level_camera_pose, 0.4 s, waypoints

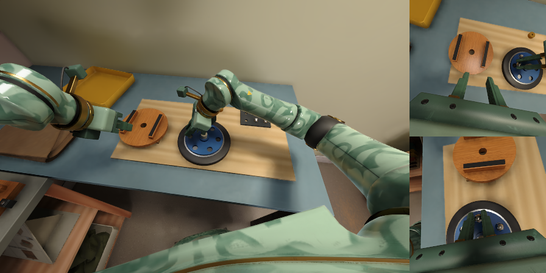R -57 425 321, -49 87 2, 4 0 100, 17. L -237 325 262, 10 87 48, 98 0 -20, 39. Camera 500, 0 82 57, 100 0 0
R486606330451587502504500600017 L441581315510587548598500480039

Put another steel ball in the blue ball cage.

R486609330451587503506500600013 L441581315511587548598500479039
